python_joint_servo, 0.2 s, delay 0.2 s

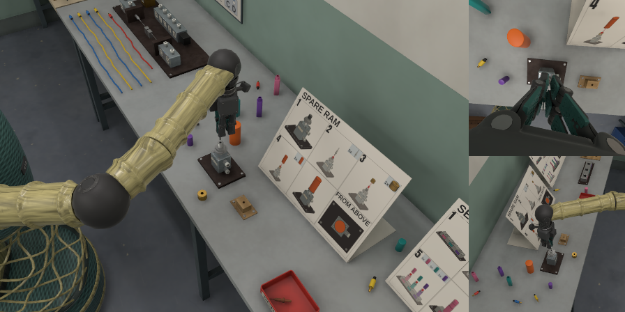R joints 113 26 80 81 111 93 -137, 826 -50 172, 0 0 -100, 19 -98 0, 7. Torso joints 407. Base. Camera 702 -1033 1130, 10 67 -74, 99 -15 0
arm.servo_j([1.979, 0.454, 1.392, 1.417, 1.932, 1.630, -2.394])
arm.gripper.move(0.007)
torso.move(0.407)
base.move(0.000, 0.000, 0.000)

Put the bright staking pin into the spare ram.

arm.servo_j([1.976, 0.457, 1.391, 1.419, 1.929, 1.628, -2.396])
arm.gripper.move(0.000)
